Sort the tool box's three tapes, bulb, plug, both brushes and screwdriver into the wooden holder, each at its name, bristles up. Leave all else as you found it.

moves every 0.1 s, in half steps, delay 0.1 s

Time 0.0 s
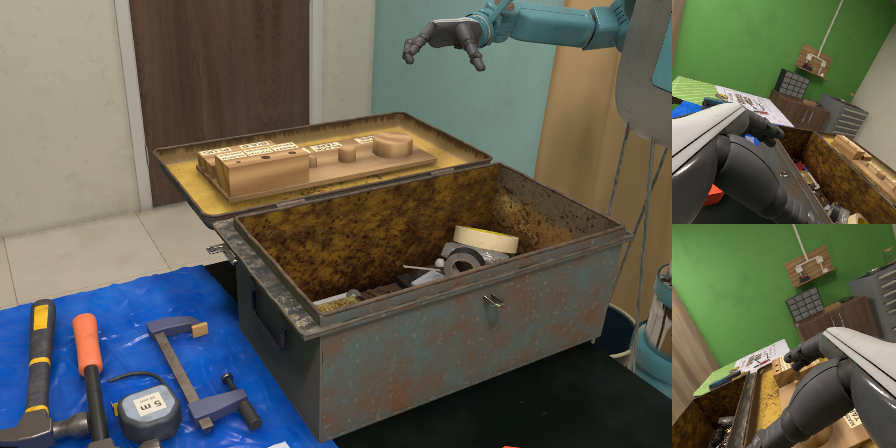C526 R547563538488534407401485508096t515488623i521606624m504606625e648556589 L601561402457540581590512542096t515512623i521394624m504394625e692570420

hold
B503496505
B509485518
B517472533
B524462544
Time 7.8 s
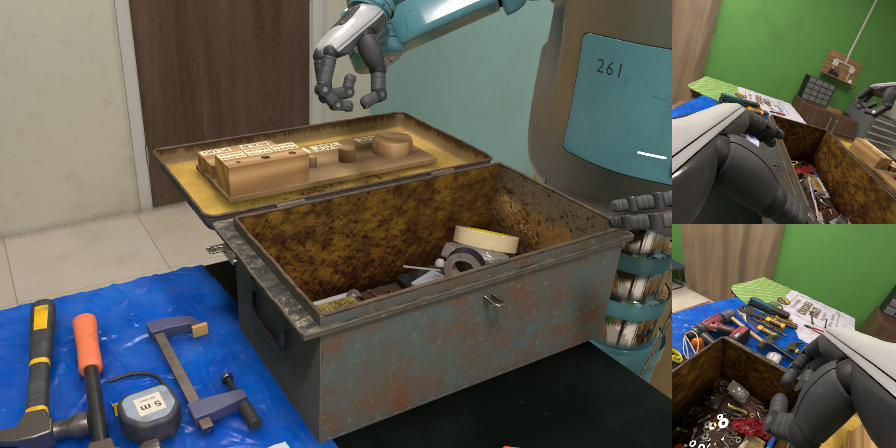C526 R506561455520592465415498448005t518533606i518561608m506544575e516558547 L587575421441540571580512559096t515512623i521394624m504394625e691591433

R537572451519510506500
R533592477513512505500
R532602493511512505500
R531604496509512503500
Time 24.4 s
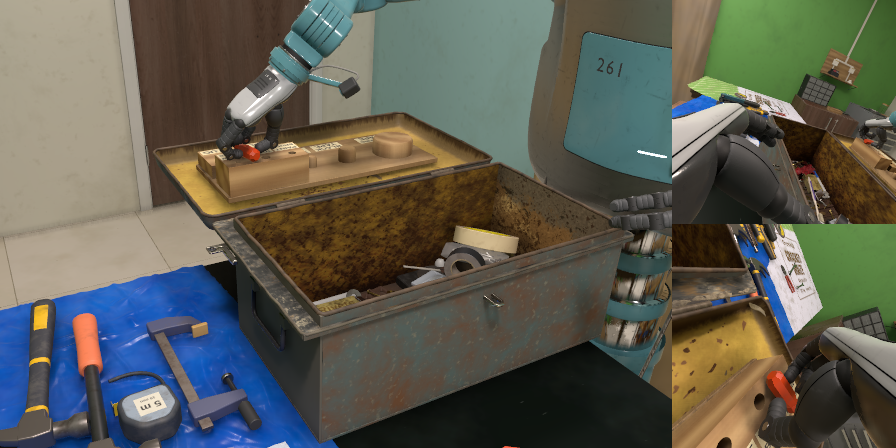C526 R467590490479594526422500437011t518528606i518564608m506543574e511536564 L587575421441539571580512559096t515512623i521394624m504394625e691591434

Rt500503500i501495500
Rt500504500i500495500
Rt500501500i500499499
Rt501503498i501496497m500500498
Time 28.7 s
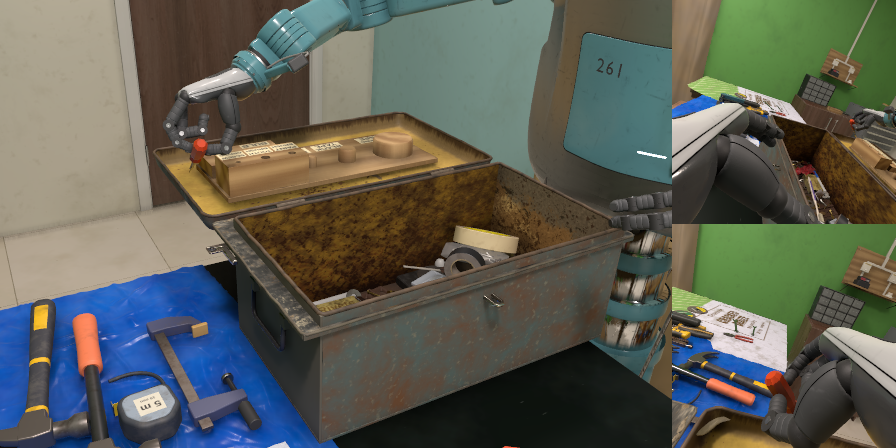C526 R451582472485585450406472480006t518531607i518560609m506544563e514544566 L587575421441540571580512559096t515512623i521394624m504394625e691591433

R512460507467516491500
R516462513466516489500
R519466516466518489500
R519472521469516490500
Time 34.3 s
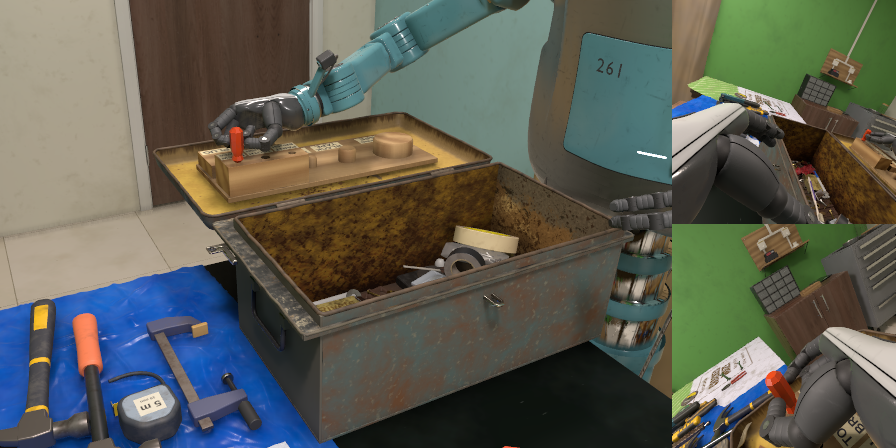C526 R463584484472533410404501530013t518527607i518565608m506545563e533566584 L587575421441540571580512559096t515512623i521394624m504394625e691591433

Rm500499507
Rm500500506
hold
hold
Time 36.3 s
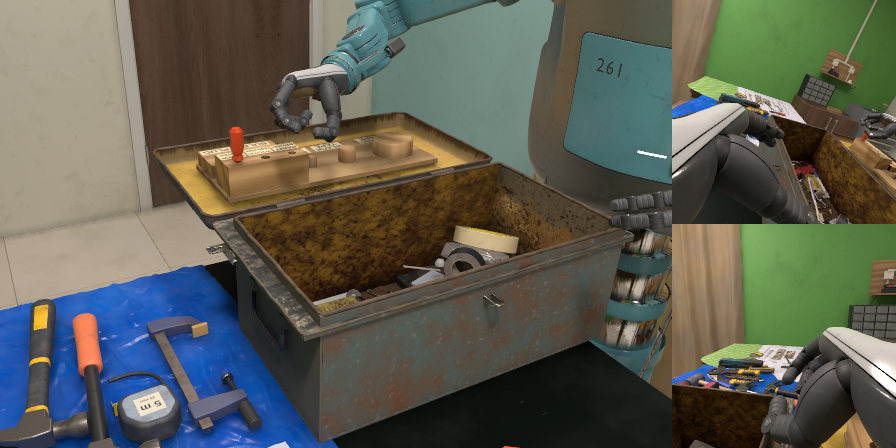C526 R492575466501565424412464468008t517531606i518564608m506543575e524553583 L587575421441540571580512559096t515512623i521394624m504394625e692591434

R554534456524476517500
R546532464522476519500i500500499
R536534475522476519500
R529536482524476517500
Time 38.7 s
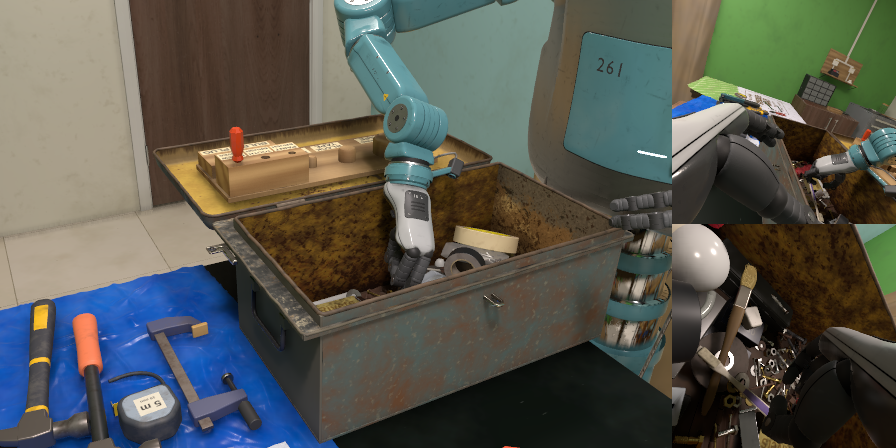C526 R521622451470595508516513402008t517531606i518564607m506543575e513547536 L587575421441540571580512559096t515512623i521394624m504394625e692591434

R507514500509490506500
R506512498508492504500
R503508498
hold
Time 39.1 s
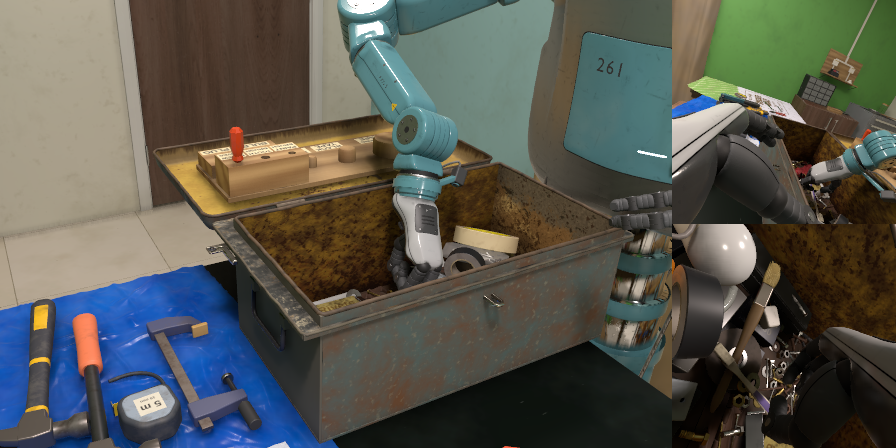C526 R522625451464593512523521405008t517531606i518564607m506543575e514547531 L587575421441540571580512559096t515512623i521394624m504394625e692591434

hold
hold
R498512504501498502500
R495524506501494502500
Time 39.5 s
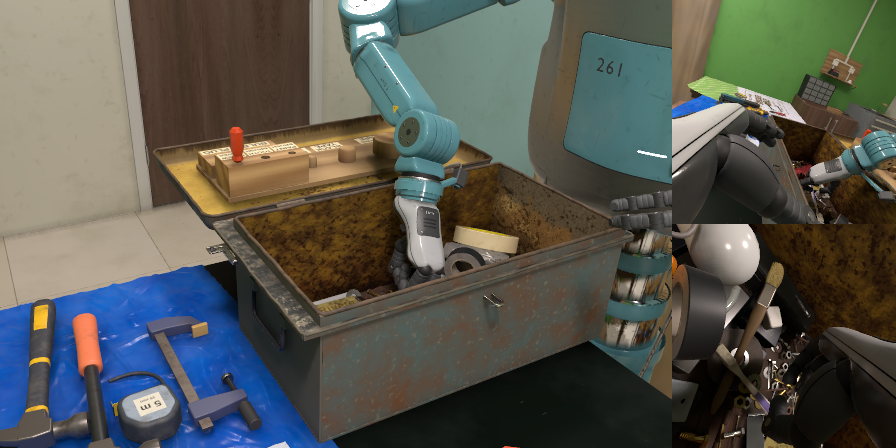C526 R522626451464592512523521405008t517531606i518564607m506543575e514547531 L587575421441540571580512559096t515512623i521394624m504394625e692591434

R493528507
R495524506
R495520503
R497518502e502504499
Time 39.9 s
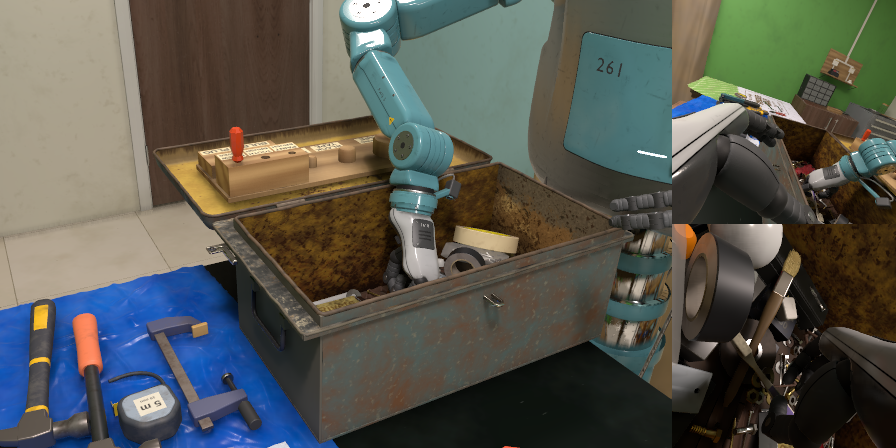C526 R521631452463592512525522406008t517531606i518564607m506543575e514549531 L587575421441540571580512559096t515512623i521394624m504394625e692591434

R497514502e501502497
R497510502e500502500
hold
R500502500
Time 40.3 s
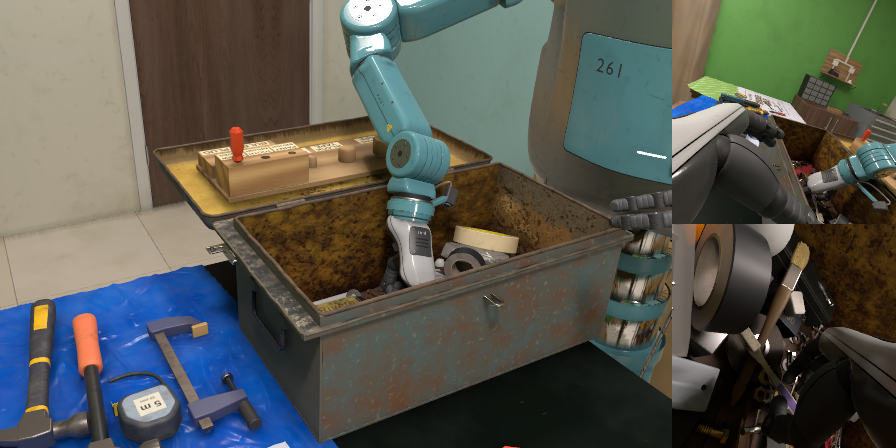C526 R520634452463592512525522406008t517531606i518564607m506543575e515550531 L587575421441539571580512559096t515512623i521394624m504394625e692591433

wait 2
Rt500503500i500498500
Rt500505500i500496500
Ri500496500
Ri500495500
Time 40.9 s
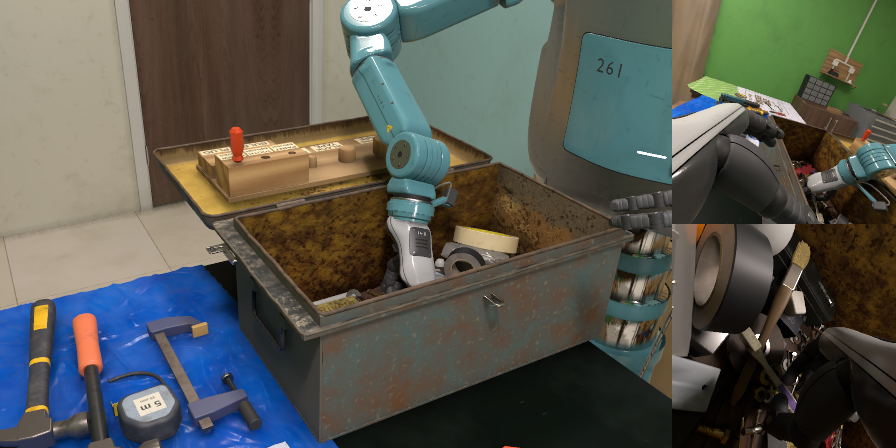C526 R520634452463592512525522406003t517534606i518561608m506543575e515550531 L587575421441540571580512559096t515512623i521394624m504394625e692591433

Ri500495500
Rt500501500i500495500
Rt500499500i500499500
Rt500500499i500499499m500500499
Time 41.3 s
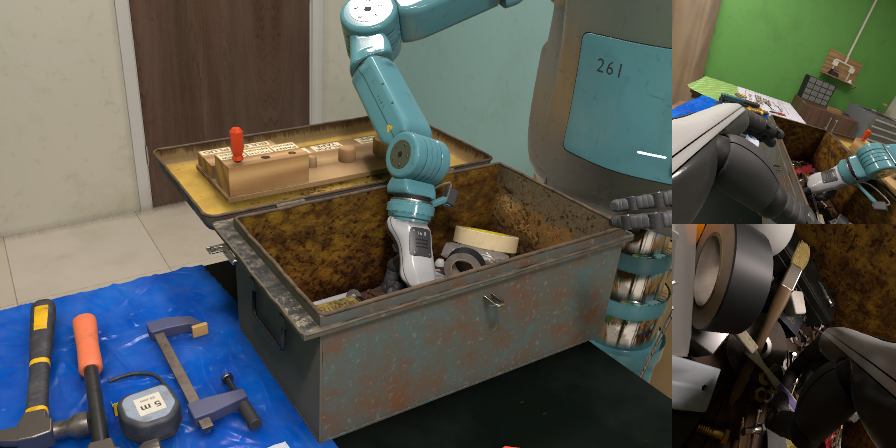C526 R520634452463592512525522406000t517535607i518556608m506543575e515550531 L587575421441540571580512559096t515512623i521394624m504394625e692591433

Rt501503497i501497497m500500497
Rt501505497i501495497
Rm500500497
Rt501505498i501495498m500500497
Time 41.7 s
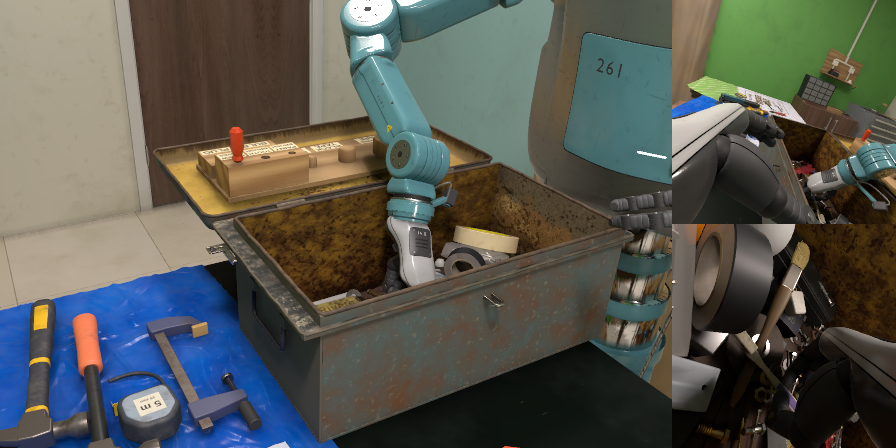C526 R520634452463592512525522406000t518536605i519555606m507543572e515550531 L587575421441539571580512559096t515512623i521394624m504394625e692591433

Rm500500497
Rt501506498m500500497
Rm500500497
Rm500500497
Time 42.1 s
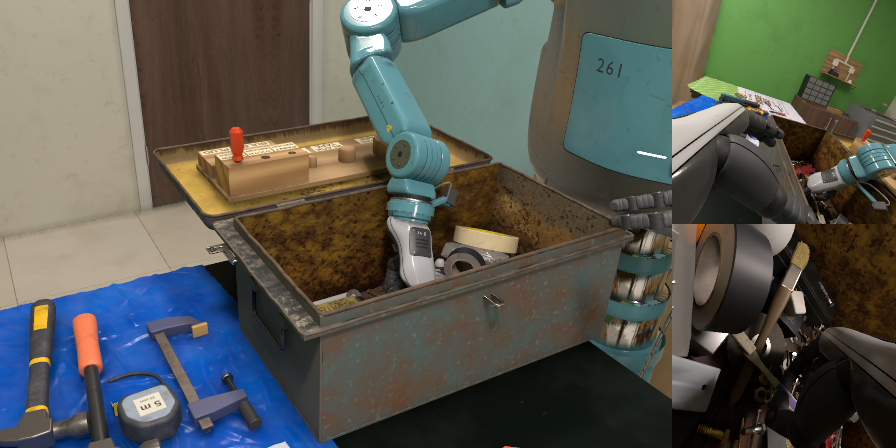C526 R520634452463592512525522406000t518536606i519555607m507543569e515550531 L587575421441539571580512559096t515512623i521394624m504394625e692591433

hold
R500498500t500506497m500500497
R500494500
R500486500
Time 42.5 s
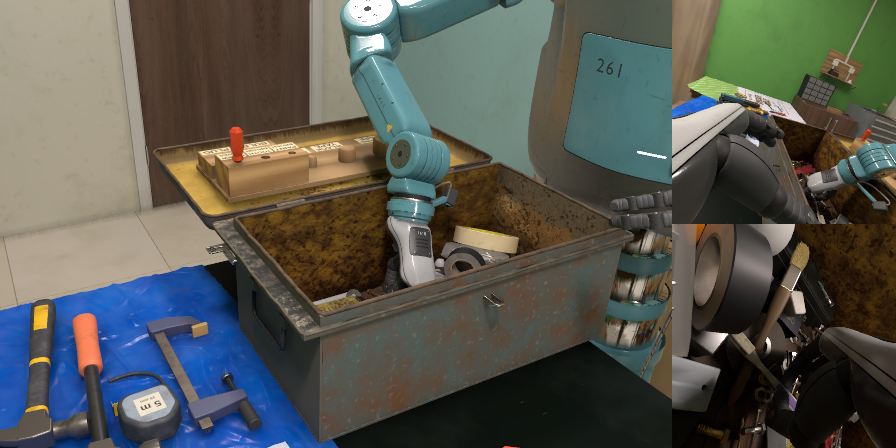C526 R520634452463592512525522406000t518536606i519555607m507543565e515550531 L587575421441539571580512559096t515512623i521394624m504394625e692591433

R500482500i501495498m500501499
R500478500
R500474500
R500472500
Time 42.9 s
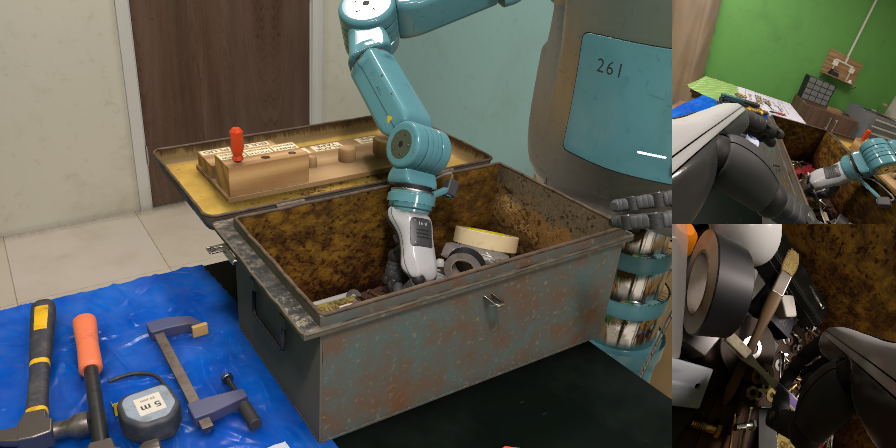C526 R521629452463592512525522406000t517536606i520555607m507544563e514548532 L587575421441539571580512559096t515512623i521394624m504394625e692591433

R500474500
R500478500
R498486501
R500494500
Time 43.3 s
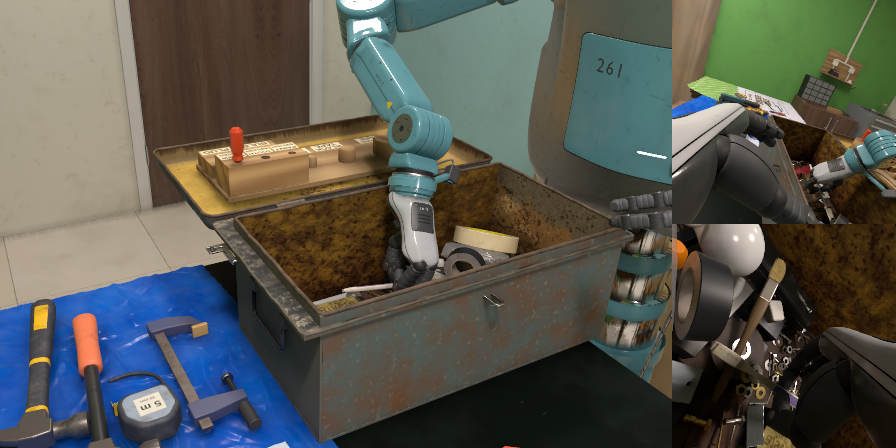C526 R520624453463592512525522406000t517536606i520554607m507544563e513546533 L587575421441539571580512559096t515512623i521394624m504394625e692591433

hold
hold
hold
R500488500498502497500
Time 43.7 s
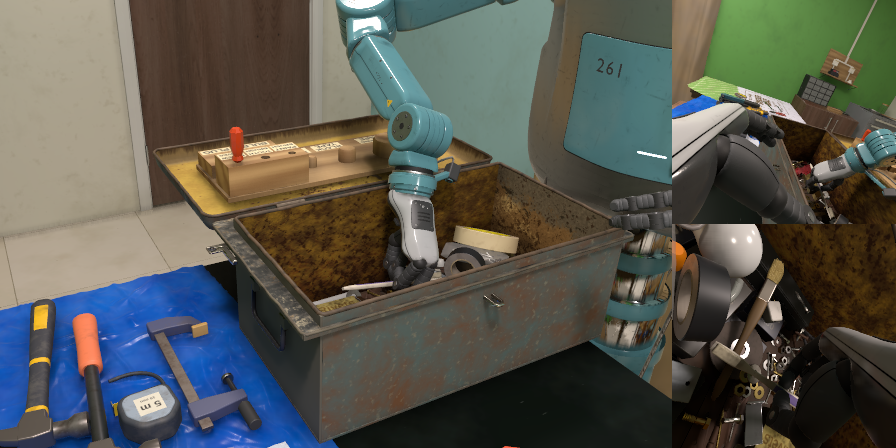C526 R520624453463592512525522406000t517536606i520554607m507544563e513545533 L587575421441539571580512559096t515512623i521394624m504394625e692591433

R498474501494506495500
R498470501492510491500
R497470502488514486500
R497468502484518484500t502506497i500495498m500501499
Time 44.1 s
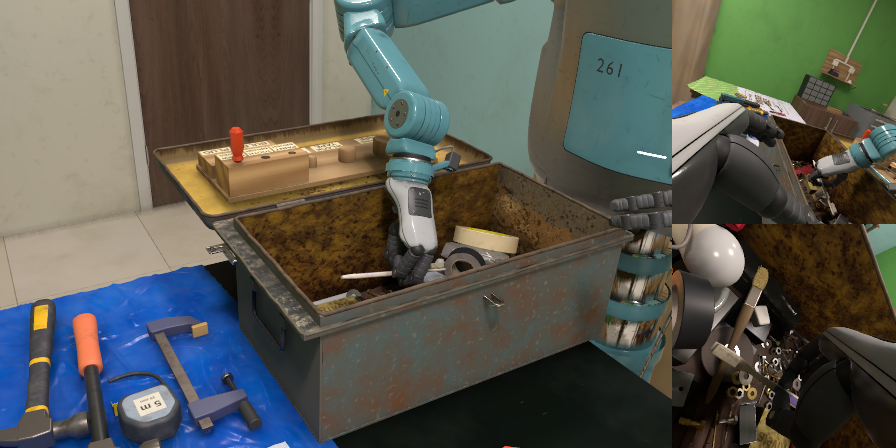C526 R520619453468594509521516404000t517536606i520554607m507544563e512544536 L587575421441539571580512559096t515512623i521394624m504394625e692591433

R496466505483520482500
R496464505482522481500
R498464504478524479500e498496543
R498462504478524479500e499498544
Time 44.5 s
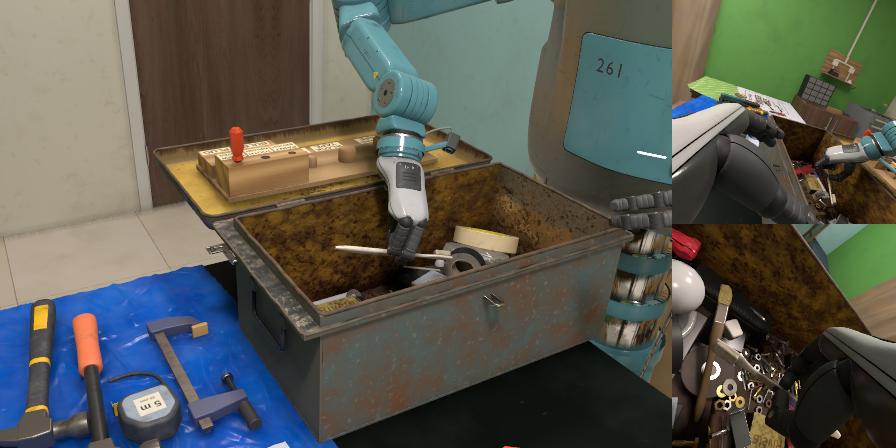C526 R520612453482598500507501400000t518536606i519553607m507545562e511544544 L587575421441539571580512559096t515512623i521394624m504394625e692591433

R496462505480524477500e501502543
R496462505480524477500
R498462504478522479500
R499462506479522480500
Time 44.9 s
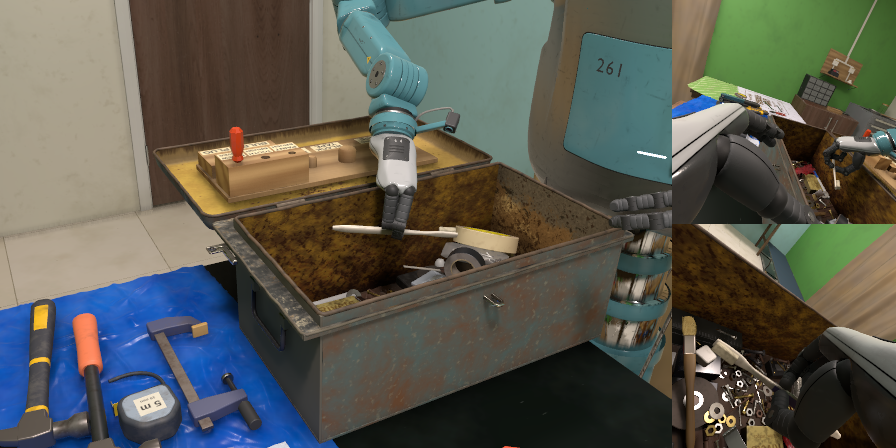C526 R520603453497599485488485402000t518536606i519553607m507545562e511544553 L587575421441539571580512559096t515512623i521394624m504394625e692591434

R497464507481524479500
R496464505480524477500
R498464504478524479500
R499464506478524479500
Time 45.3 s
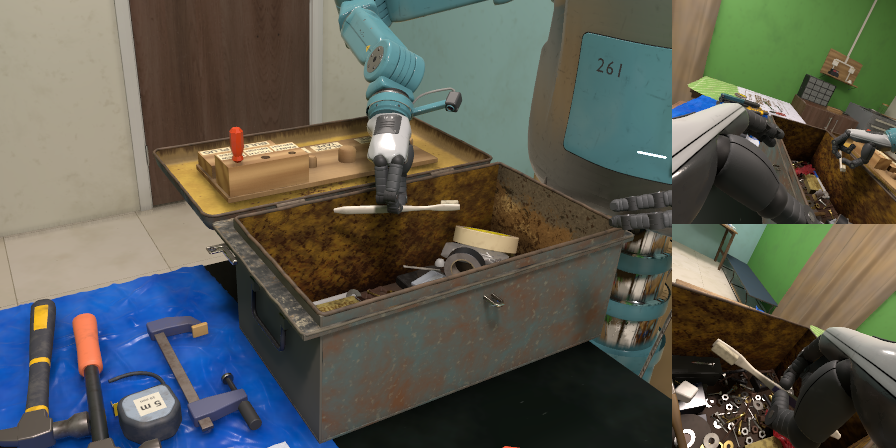C526 R520596454507596472470476408000t518536606i519553607m507545562e513546561 L587575421441539571580512559096t515512623i521394624m504394625e692591434

R499464506478524479500
R499464506479524480500
R499464506481524479500
R499464506480524477500
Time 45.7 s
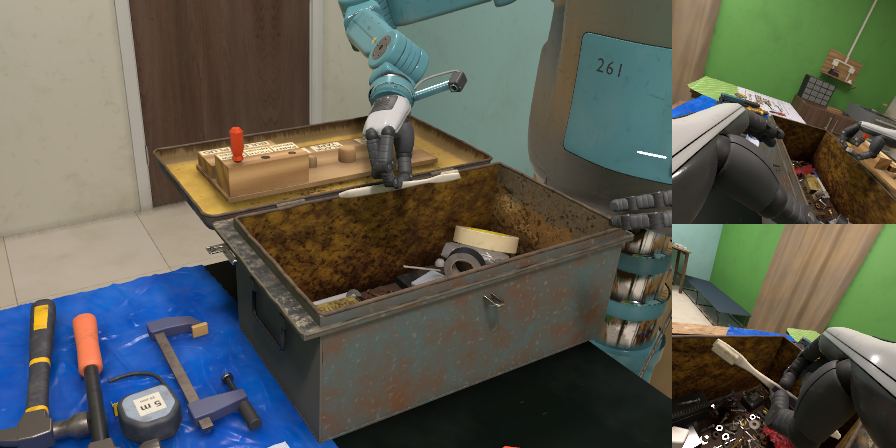C526 R520587455516587453447467421000t518536606i519553607m507545562e516549568 L587575421441539571580512559096t515512623i521394624m504394625e692591433

R496466505478524479500
R490468510478524479500
R487472513481522479500
R492484510489514488500
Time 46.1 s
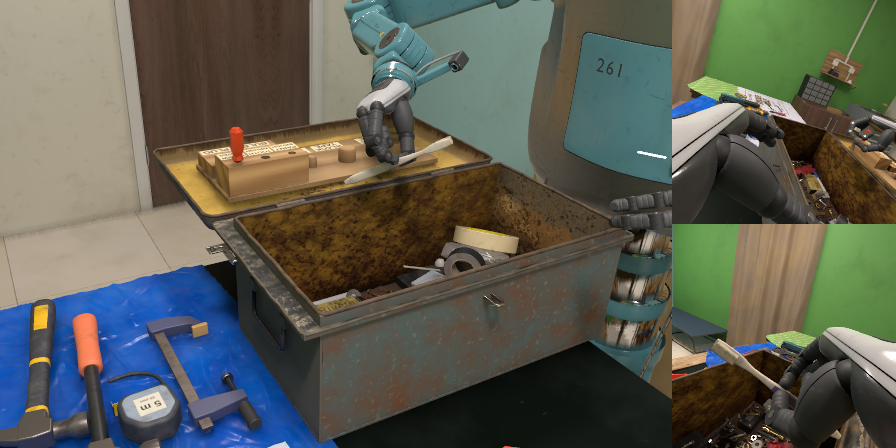C526 R519580455519577439431466436000t518536606i519553607m507545562e519553573 L587575421441539571580512559096t515512623i521394624m504394625e692591433

hold
R499500498
R499500498498500501500
hold
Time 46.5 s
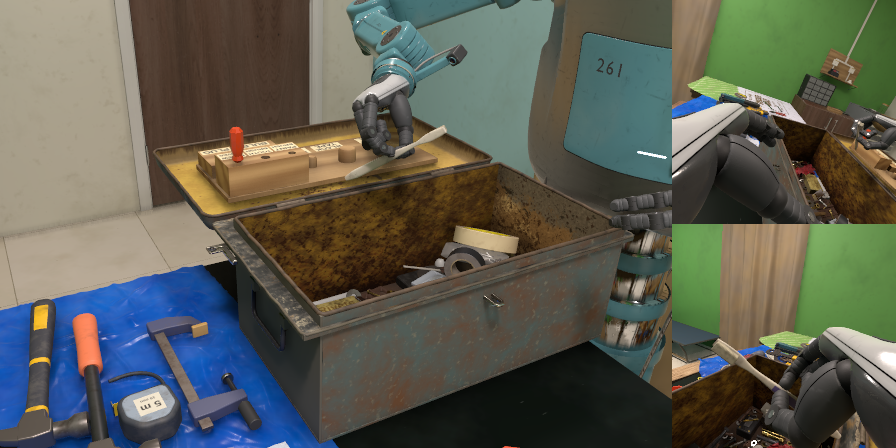C526 R518578456519573434426467442000t518536606i519553607m507545562e520554575 L587575421441539571580512559096t515512623i521394624m504394625e692591433

hold
R488490511492510491500
R471482522485520481500e512498528
R461482532481524479500e515494536
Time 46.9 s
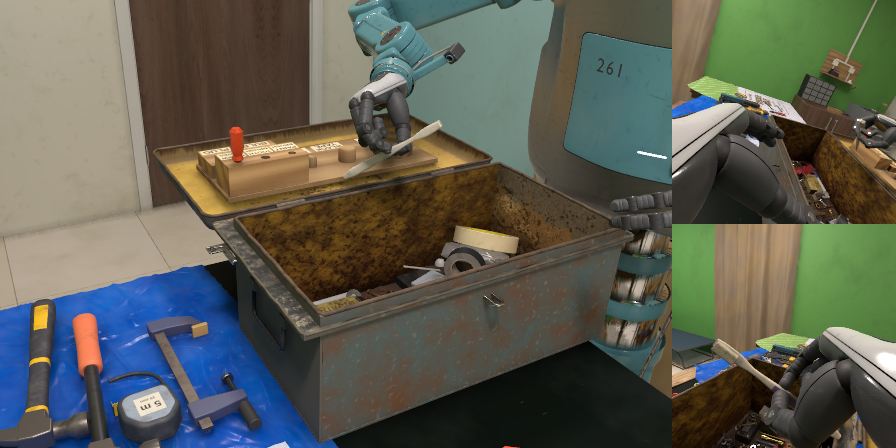C526 R516576458518569430421467447000t518536606i519553607m507545562e521555576 L587575421441539571580512559096t515512623i521394624m504394625e692591434

R455482533481526479500
R452484536481526479500
R450486537481526479500
R450486537481526479500
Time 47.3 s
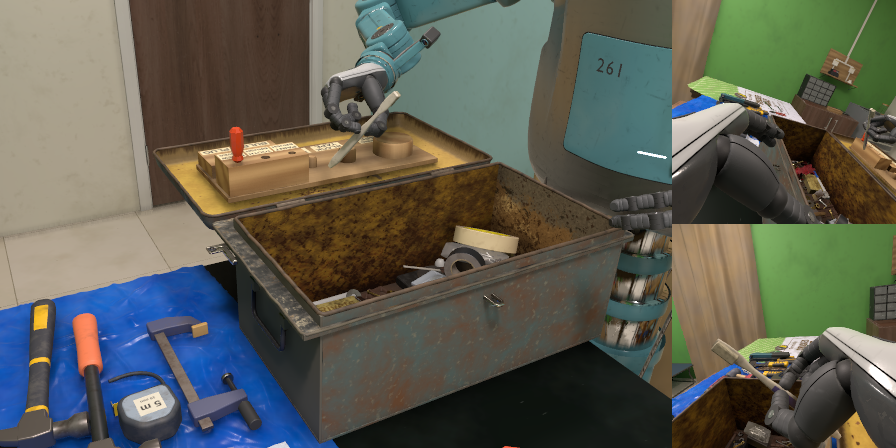C526 R506572465514555418409475468000t518536606i519553607m507545562e524553584 L587575421441539571580512559096t515512623i521394624m504394625e692591434

R450484537481526479500
R452484536481526479500
R452486536481526479500
R453486534481524479500
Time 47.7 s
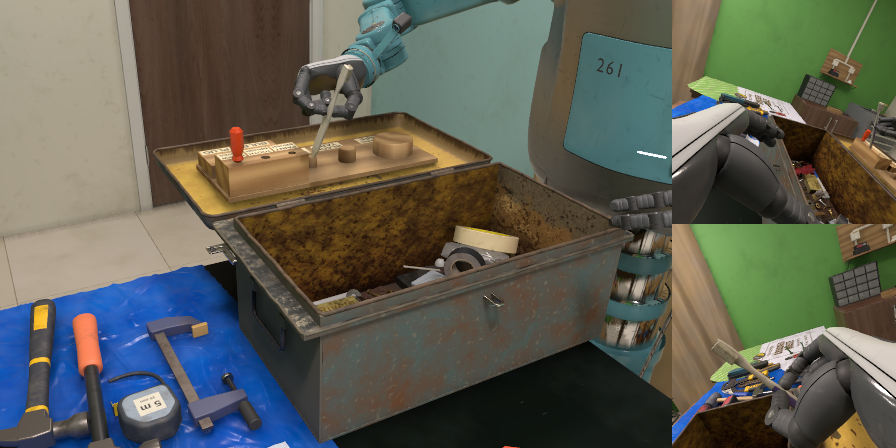C526 R495568473505541409402487489000t518536606i519553607m507545562e528553590 L587575421441539571580512559096t515512623i521394624m504394625e692591434

R455488533480524482500e510496515
R457488529481522484500e510500510
R459488528481518484500t501507496i500497499e513510508
R462490526481516484500e517522508
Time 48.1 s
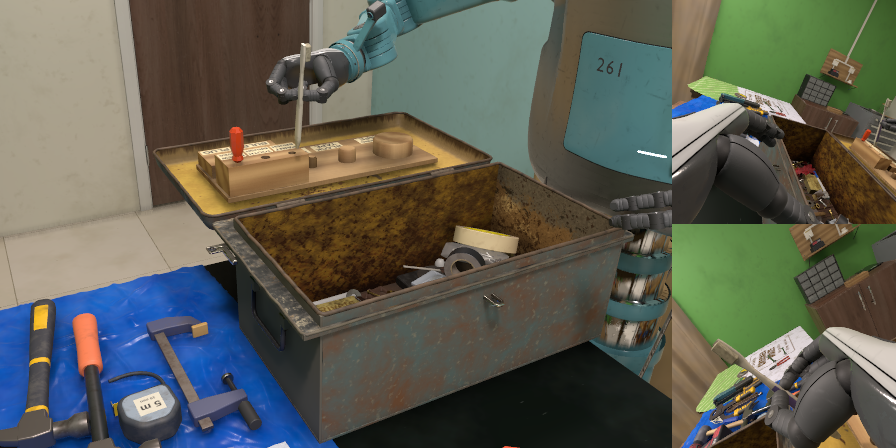C526 R486564479494528404400500506000t518536606i519553607m507545562e531553593 L587575421441539571580512559096t515512623i521394624m504394625e692591434

R465492524483514485500e519530504
R469492521482512488500e522534500
R473494521484510491500e521532498
R475498520487510492500e519532496
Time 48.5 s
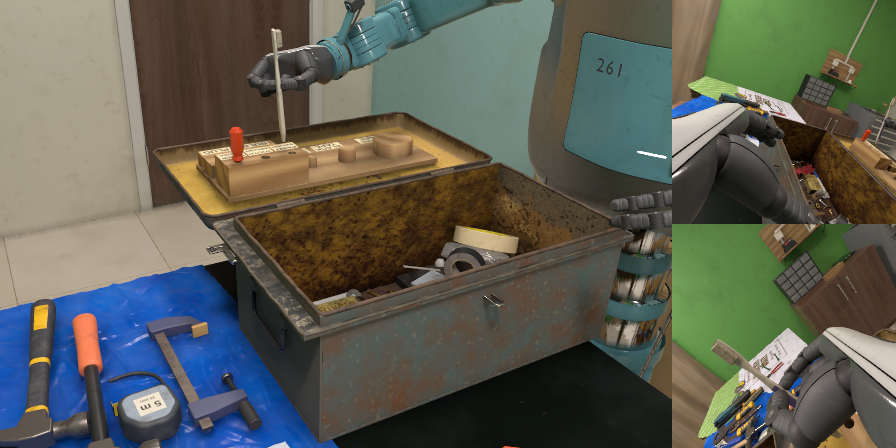C526 R478562485487515402402511515000t518537606i519553607m507545562e535558594 L587575421441540571580512559096t515512623i521394624m504394625e692591434

R477502516487508492500e517530493
R481508511490506492500e517530493
R487514509492506496500
R493520505496504498500
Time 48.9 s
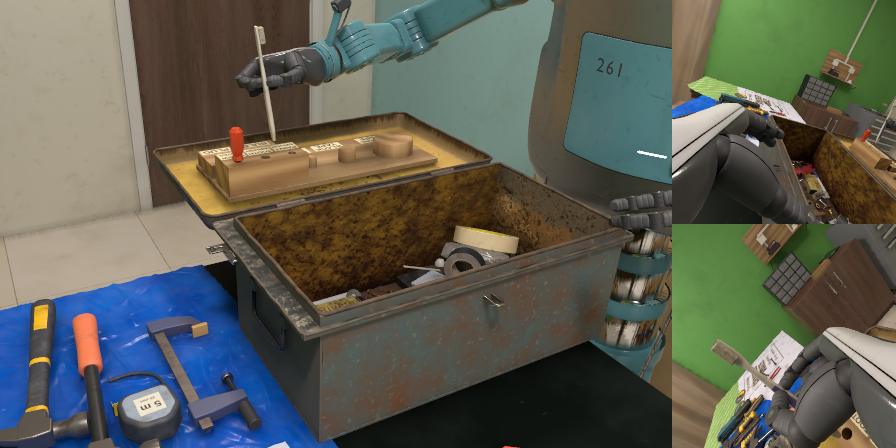C526 R473563488483508402403518519000t518537606i519553607m507545562e539564593 L587575421441540571580512559096t515512623i521394624m504394625e692591434

R498520501e514522493
R500512500e511516495
R500504500
R500502500
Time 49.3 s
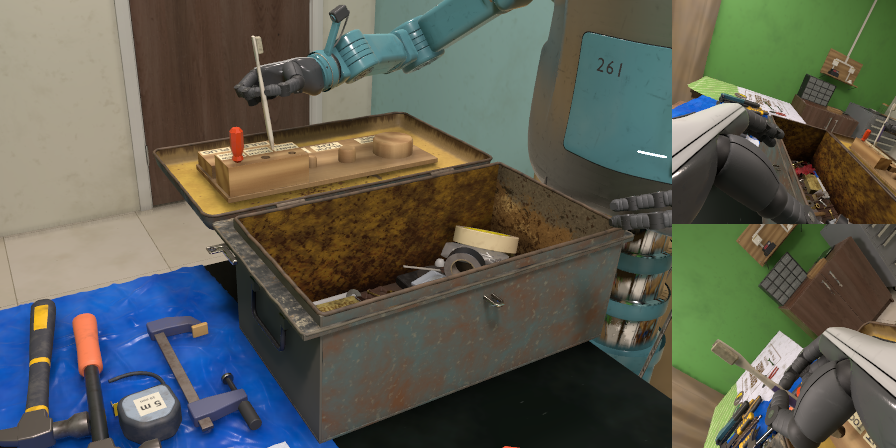C526 R473566488482507402404519519000t518537606i519553607m507545562e542569592 L587575421441540571580512559096t515512623i521394624m504394625e692591434

hold
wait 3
R499502498499498503500
R497504495501496504500
R494506495503496505500
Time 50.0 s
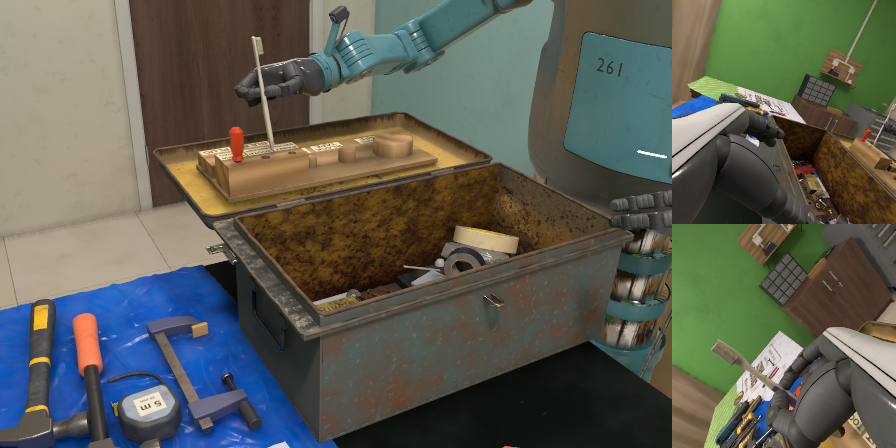C526 R473566488482507402404518519000t518537606i519553607m507545562e542569592 L587575421441539571580512559096t515512623i521394624m504394625e692591434

R494506495503496505500
R497506495502494506500
R498510497
R500514500
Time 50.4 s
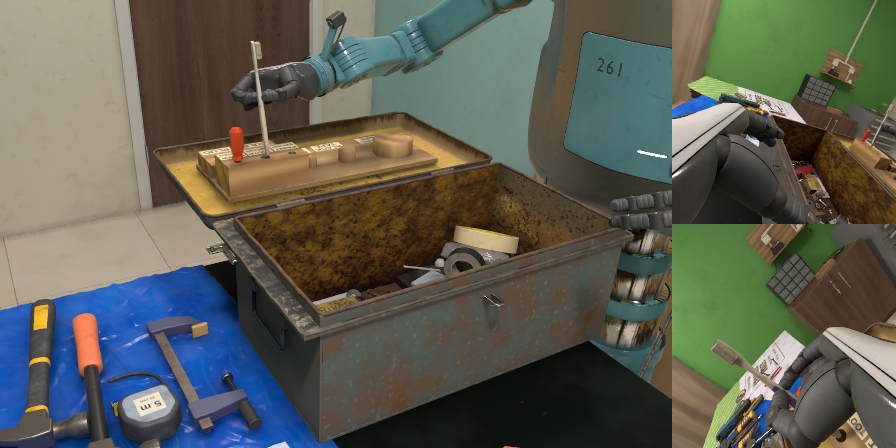C526 R472568487485508401402514516000t518537606i519553607m507545562e541569591 L587575421441539571580512559096t515512623i521394624m504394625e692591434

R500516500
R500512500
R502508499
hold
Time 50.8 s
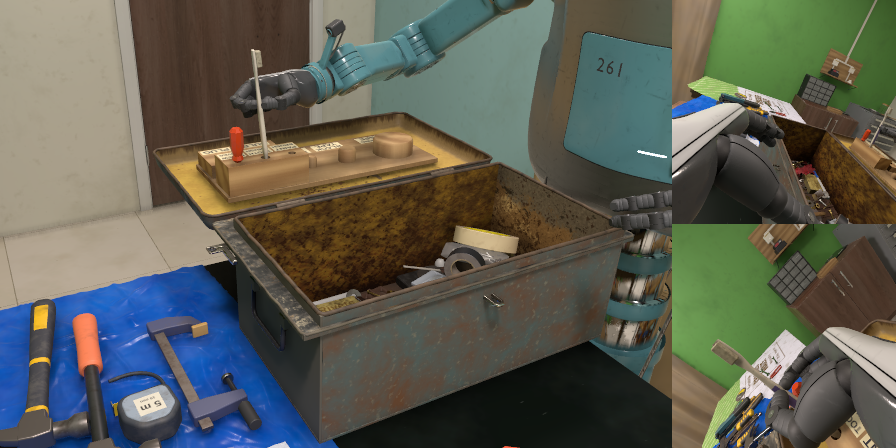C526 R472570487486508401402513515000t518537606i519553607m507545562e542571590 L587575421441540571580512559096t515512623i521394624m504394625e692591434

hold
hold
R501508502501500502500
R501516502
R499522503
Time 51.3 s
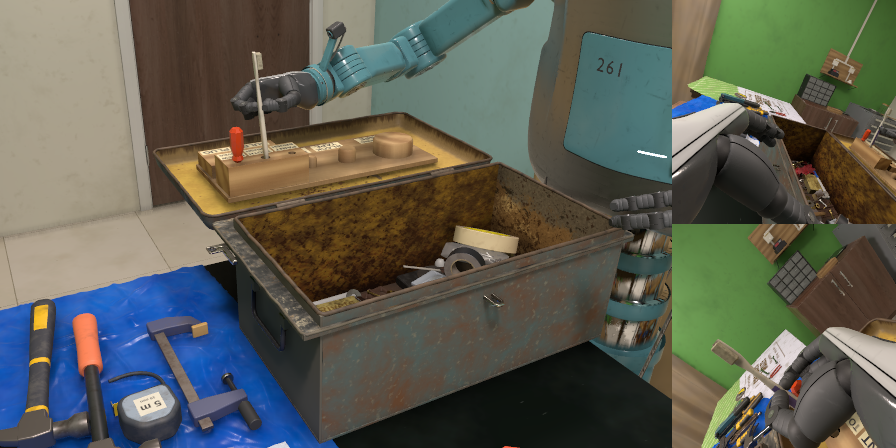C526 R472572487486508401402513515000t518537606i519553607m507545562e542571590 L587575421441540571580512559096t515512623i521394624m504394625e692591434

R499524503
R501522502
R501520502
R500518500
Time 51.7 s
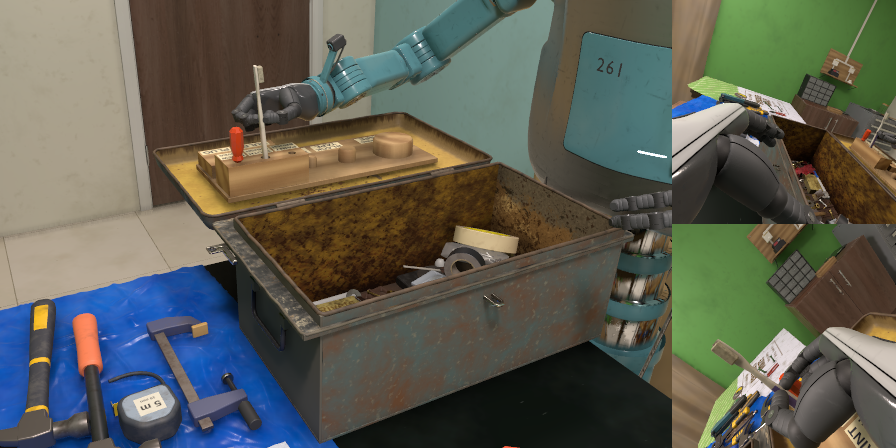C526 R472576487486508401402513515000t518537606i519553607m507545562e545574589 L587575421441540571580512559096t515512623i521394624m504394625e692591434

R500516500
R500512500
R500510500
hold
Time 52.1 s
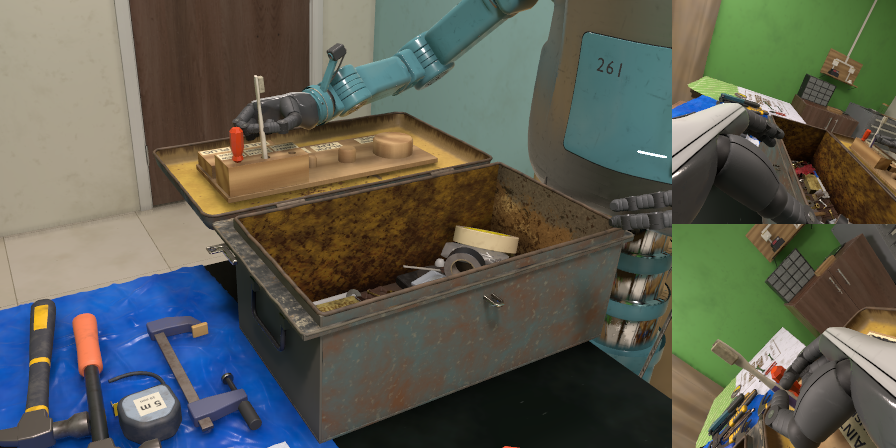C526 R472580487486508401402513515000t518537606i519553607m507545562e546576588 L587575421441540571580512559096t515512623i521394624m504394625e692591434

hold
hold
Rt500504498i500498500
Rt499500500i500499500
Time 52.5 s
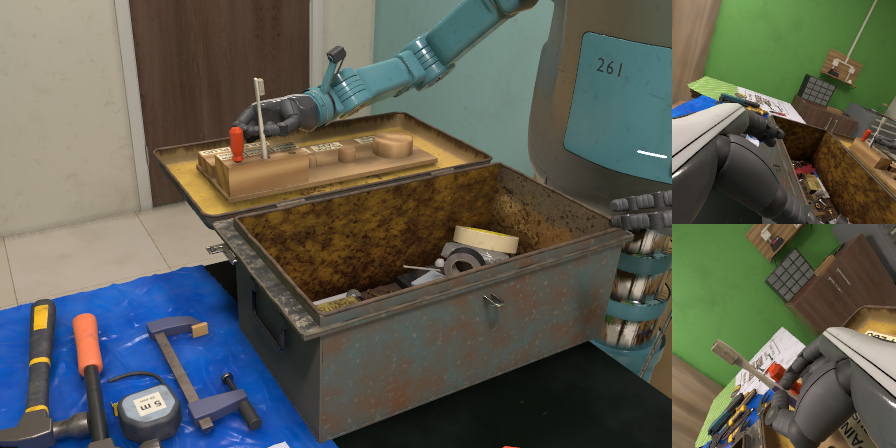C526 R472580487486508401402513515000t518536606i519553607m507545562e547576588 L587575421441540571580512559096t515512623i521394624m504394625e692591434

Rt500499500i500501500
Rt501498500i500502500
Rt501498500i500503500
Rt500497500i499503500
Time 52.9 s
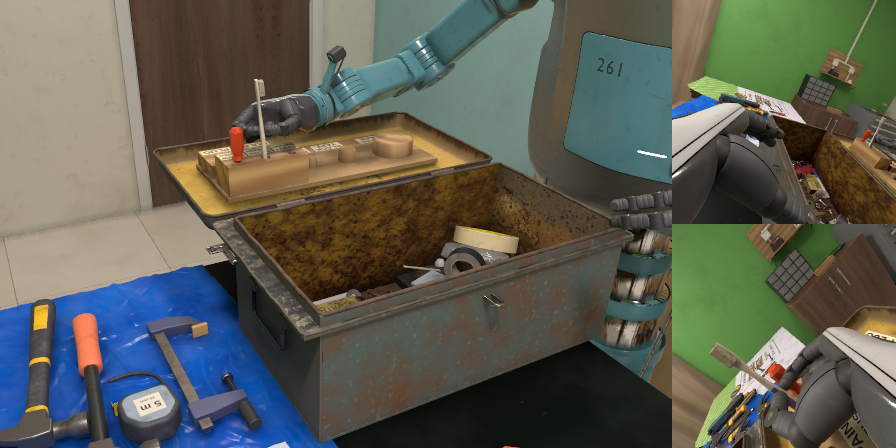C526 R472580487486508401402513515000t518535606i519555607m507545562e547576588 L587575421441539571580512559096t515512623i521394624m504394625e692591434

Rt500493501i499509500m500499505
Rt500495501i499508500m500499506
Rt499497500m500500506
Rm500500506
